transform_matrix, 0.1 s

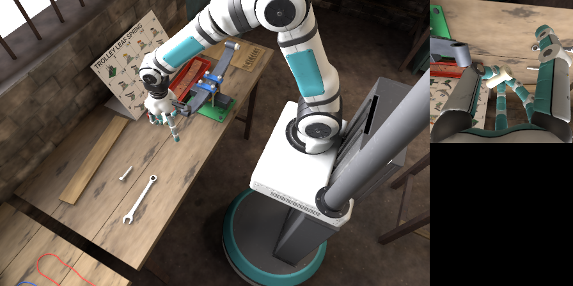R 538 101 1087, 4 -3 -100, 78 63 1, 16, tips 0 -18 147, 89 -29 145, 8 12 146, -10 14 146, -89 -29 145. Base. Camera 94 580 1923, 24 -47 -85, -89 -45 0
matrix: -0.628 0.777 0.045 0.538 0.776 0.630 -0.034 0.101 -0.055 0.013 -0.998 1.087; gripper: 0.016; thumb: 0.000 -0.018 0.147; index: 0.089 -0.029 0.145; middle: 0.008 0.012 0.146; ring: -0.010 0.014 0.146; little: -0.089 -0.029 0.145
base: 0.000 0.000 0.000

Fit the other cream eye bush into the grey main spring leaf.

matrix: -0.775 0.629 0.061 0.510 0.628 0.778 -0.032 0.075 -0.067 0.013 -0.998 1.087; gripper: 0.001; thumb: -0.001 -0.001 0.137; index: 0.090 -0.029 0.145; middle: 0.014 0.003 0.144; ring: -0.010 -0.001 0.139
